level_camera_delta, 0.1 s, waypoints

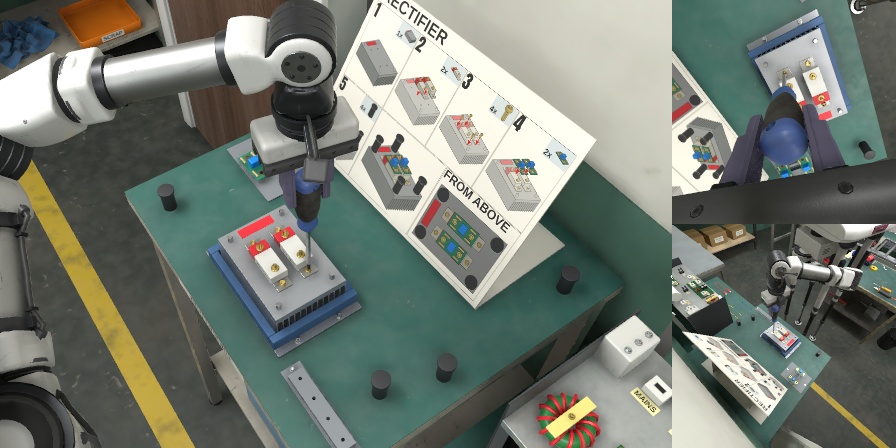R -35 664 546, -1 100 0, -92 -1 -38, 33. Base. Camera 906, 0 80 60, 100 0 0

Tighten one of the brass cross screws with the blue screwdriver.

R500500501501412499491 B500500500
